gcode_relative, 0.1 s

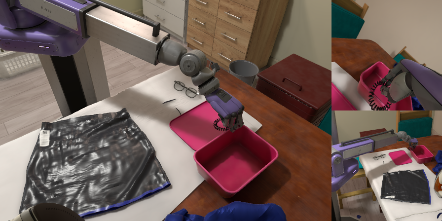R 340 813 120, 10 19 -98, 52 83 21, 4, tips 15 37 121, 23 56 122, 6 57 123, -8 28 64, -17 31 57. Camera 896 706 695, -71 -13 -69, -18 98 0

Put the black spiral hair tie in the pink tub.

G91 G1 X8.0 Y20.5 Z-0.4 A0.4 B-0.7 C2.8 S0.0
